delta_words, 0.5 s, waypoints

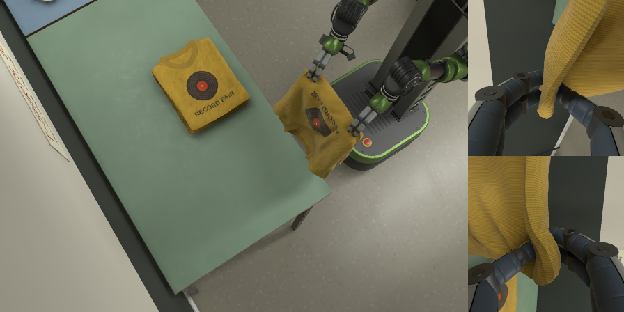R 246 1529 749, -52 41 -75, -23 -91 -33, 5, tips 0 -13 144, 12 8 147, -12 11 146. L 369 1528 557, -65 40 -64, 29 91 29, 4, tips 0 12 147, 12 -8 148, -12 -10 148. Base. Camera 2715, -1 96 29, 100 1 0

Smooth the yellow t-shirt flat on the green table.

R down 56 tipaway 0 close 5t500521490i500479490m500482492 L down 56 near 1 close 4t500484494i500513494m500511496 B500500500
